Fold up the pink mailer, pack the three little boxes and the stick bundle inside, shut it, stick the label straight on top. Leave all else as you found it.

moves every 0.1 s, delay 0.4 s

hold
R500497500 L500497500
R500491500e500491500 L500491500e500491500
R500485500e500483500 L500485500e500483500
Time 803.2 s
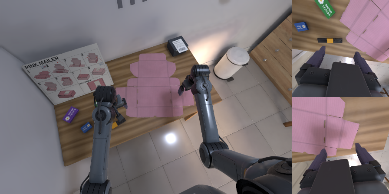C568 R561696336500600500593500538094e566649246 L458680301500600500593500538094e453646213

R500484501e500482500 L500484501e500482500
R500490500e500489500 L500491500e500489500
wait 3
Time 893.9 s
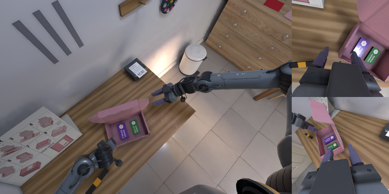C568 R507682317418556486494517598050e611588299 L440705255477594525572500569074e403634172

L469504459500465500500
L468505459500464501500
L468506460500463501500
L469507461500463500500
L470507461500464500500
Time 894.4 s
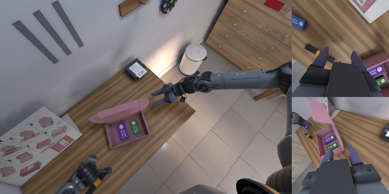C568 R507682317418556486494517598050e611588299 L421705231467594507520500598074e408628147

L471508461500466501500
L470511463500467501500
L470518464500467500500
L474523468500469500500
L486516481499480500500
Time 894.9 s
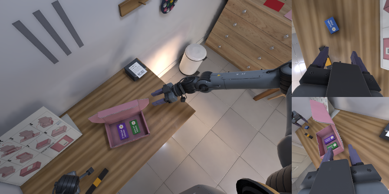C568 R507682317419556486494517598050e611588299 L403709208471594484453500588074e435631132

L495506495
L499501501500500501500
hold
hold
hold
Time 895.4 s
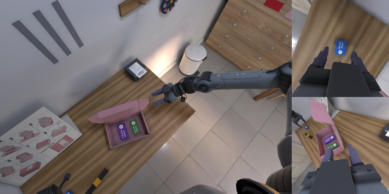C568 R507682317418556486494517598050e611588299 L389717190484594470413501549074e453638140

hold
L501500501
hold
L500500501
hold
hold
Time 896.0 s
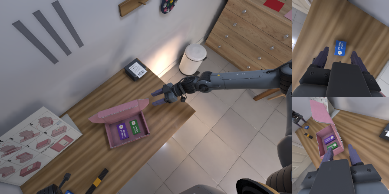C568 R507682317418556486494517598050e611588299 L389717191483594470413500550074e452638140

hold
L499513499500498500486
L497526498500496500500
L497527497
L497521496
L499514497
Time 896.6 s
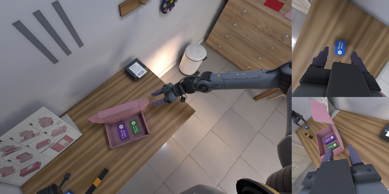C568 R507682317418556486494517598050e611588299 L389718191483594470413500550074e452638140

L500507499500500500460
L500503500500500500460
L500501500501500500460
L500500500501500500490
L500499500500500500490
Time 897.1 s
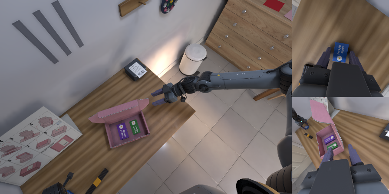C568 R507682317418556486494517598050e611588299 L388730189484594469412500547046e449639143

L500492500500500500490
L501481501500501500500
L507467507500506500500
L513458515500513500500
L521464525500520500500
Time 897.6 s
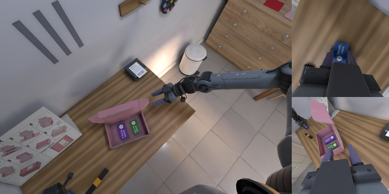C568 R507682317418556486494517598050e611588299 L388729189484594470412500547041e449639143

L528474533499526500500
L532483537499529500500
L533489539500530499500
L537492542500533499500
L540494545500535499500
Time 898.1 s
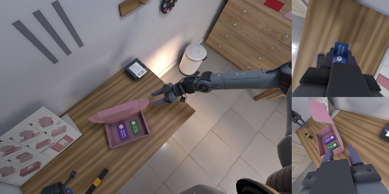C568 R507682317419556486494517598050e611588299 L397710200475594476429499570041e445633133

L540495546500536499500
L541495547500536499500e466508540
L542497547500534499500e477512545
L542498547500533499500e487515547
L541499547500530499500e496517546
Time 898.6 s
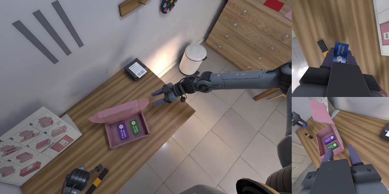C568 R507682317418556486494517598050e611588299 L417706223466594494484500599041e416630141

L540500546500527499500e503517545
L540501545500526500500e509516545
L540501544500525500500
L539501545500524499500
L539502544500523499500
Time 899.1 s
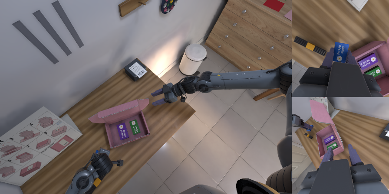C568 R507683317418556486494517598050e611588299 L438704246468594513537500593041e409635162

L538502544500523500500
L538503544500523500500
L538504543500522499500
L535504539500520499500e513495544
L525503529500515500500e509494535
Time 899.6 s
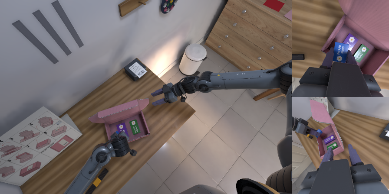C568 R507682317418556486494517598050e611588299 L459705270477594525575500566041e415643187

L515502518500510500500
L508502507
hold
hold
hold
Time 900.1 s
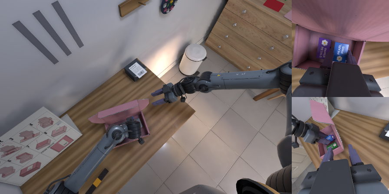C568 R507682317418556486494517598050e611588299 L477707291488594532594501535041e424642212

hold
hold
L499500499
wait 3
L500508500
L500517501
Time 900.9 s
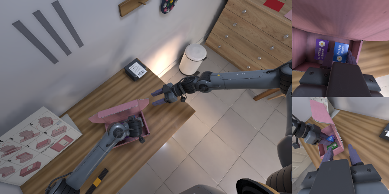C568 R507682317418556486494517598050e611588299 L478708291488594532594500534041e424641212

L500529501
L500537501
L499532501
L499521501501501499513
L500510500
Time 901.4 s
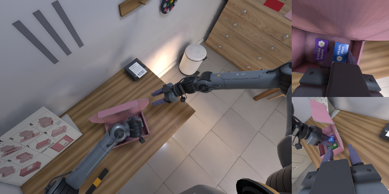C568 R507682317418556486494517598050e611588299 L478713291488594532594500534041e423640215

L500503499500500500500
hold
hold
hold
hold
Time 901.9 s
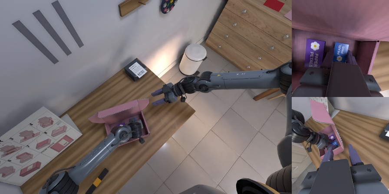C568 R507682317418556486494517598050e611588299 L477725291489594532594500534045e424639218

hold
L500483500
L498466499500500500508e493501491
L487462494
L476466488499501500500
L471477476497505501500
L471487465495509501500
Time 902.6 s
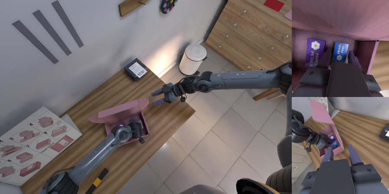C568 R507682317418556486494517598050e611588299 L478720291489594532594500534054e422639216

L471493455493513501500e491504458
L471495446491516502500e496504458
L470496439489518502500e500503459
L471497438488520502500e483492474
L474499444489518502500e457475496
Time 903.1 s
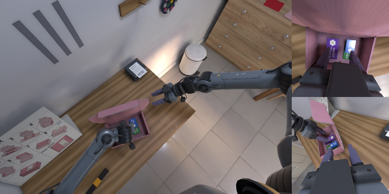C568 R507683317418556486494517598050e611588299 L465706279491595529597502524062e415642197

L474500451490516502500e451468503
L475502452490515502500e456466500
L475504448489517502500e459462497
L472508447488519502500e463462493
L471516448488519502500e474470485
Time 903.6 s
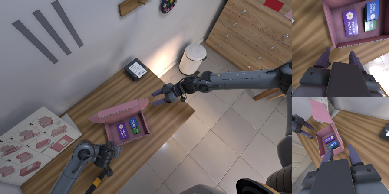C568 R507683317418556486494517598050e611588299 L451704251495599515600506492062e405637186

L473523450488519501500
L475527453489519501500
L479524462491516501500e497494481
L488514479495509501500
hold
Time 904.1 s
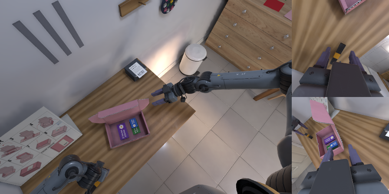C568 R507683317418556486494517598050e611588299 L437708224493600497591506459062e385618182

L500500501
hold
L500504499500500500485
L499516499
L499525499
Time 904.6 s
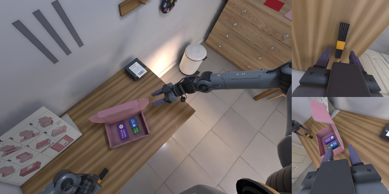C568 R507682317419556486494517598050e611588299 L428717208489599487580500439062e383615174

L499525498
L499520498500500500485
L499513499
L499507500
hold
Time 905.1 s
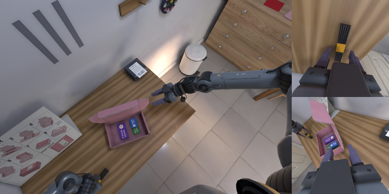C568 R507682317418556486494517598050e611588299 L428724208489598486580500440052e384617174

hold
L501500500500500500463
hold
L500500500
hold
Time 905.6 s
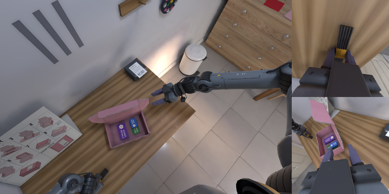C568 R507682317418556486494517598050e611588299 L427730207489598486580500440037e386619174

hold
L500494500
L500485500
L503473505500501500500
L508462513500504500500
L514460524500507500500e501504526
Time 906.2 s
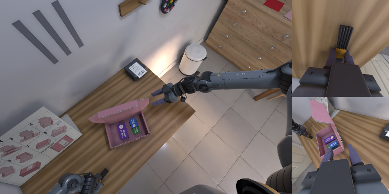C568 R507682317418556486494517598050e611588299 L427730207489598486580500440029e386618174

L520465534499510500500e504509548
L522474538499511500500e504504565
L521482536500510500500e503492572
L519486534500510501500e505485573
L521491538499511501500e514486570
